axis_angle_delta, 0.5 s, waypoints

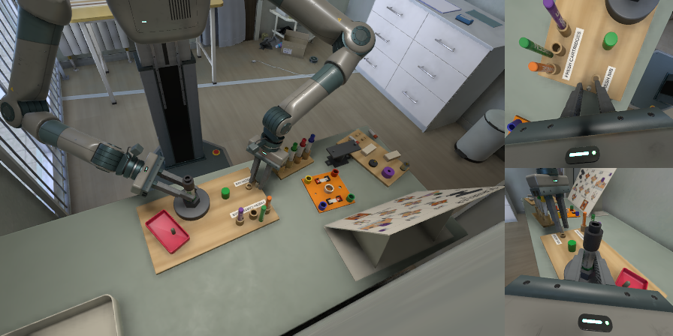R 522 -66 93, 50 77 -41, 84 -54 0, 25. L 527 164 44, 12 -20 -97, -86 -51 0, 30. Base. Camera 992 -122 847, -53 29 -80, 39 92 8

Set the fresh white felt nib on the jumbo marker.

right position: 0.0 0.0 0.0; rotation: 0.80 -0.59 0.10 0.1; gripper: 0.0
left position: 0.0 0.0 -0.3; rotation: 0.07 0.13 -0.99 0.5; gripper: 0.6
